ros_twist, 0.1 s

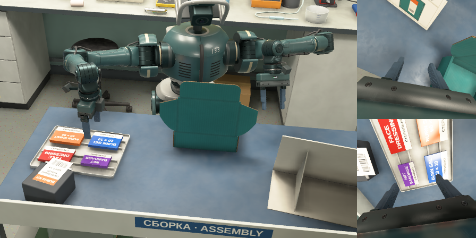R 469 -441 140, -1 0 -100, -95 32 1, 89. L 439 213 159, 48 0 -88, -1 -100 0, 58. Base. Camera 1681 -361 1013, -81 14 -57, 15 99 3

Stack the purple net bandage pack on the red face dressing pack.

right_twist: {linear: {x: 0.075, y: 0.002, z: -0.151}, angular: {x: 0.00, y: 0.00, z: 0.00}}
right_gripper: {position: 0.076}
left_twist: {linear: {x: 0.000, y: 0.000, z: 0.000}, angular: {x: 0.00, y: 0.00, z: 0.00}}
left_gripper: {position: 0.058}
cmd_vel: {linear: {x: 0.000, y: 0.000}, angular: {z: 0.00}}
